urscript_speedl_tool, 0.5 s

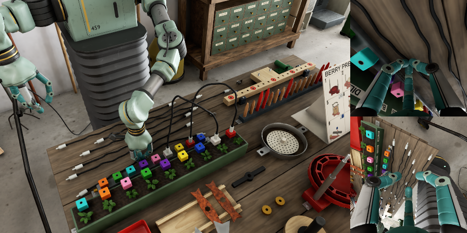R -405 504 569, 19 98 -6, -38 13 92, 37, tips 0 -26 146, 23 13 147, -23 14 146. L -131 785 585, 0 100 0, -50 0 87, 0, tips 0 10 148, 5 -4 148, -5 -3 147. Base. Camera 802, 0 70 72, 100 0 0

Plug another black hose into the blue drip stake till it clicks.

speedl(in_tool([0.000, 0.000, -0.002, -0.11, -0.01, -0.43]), a=5) # right
rq_move(189) # right
set_thumb([0.000, 0.000, 0.000]) # right
set_index([0.000, 0.000, 0.000]) # right
set_middle([0.000, 0.000, 0.000]) # right
speedl(in_tool([-0.022, 0.029, -0.159, 0.00, 0.00, 0.00]), a=5) # left
rq_move(186) # left
set_thumb([0.000, 0.000, 0.000]) # left
set_index([0.000, 0.000, 0.000]) # left
set_middle([0.000, 0.000, 0.000]) # left
set_base([0.000, 0.000, 0.000])
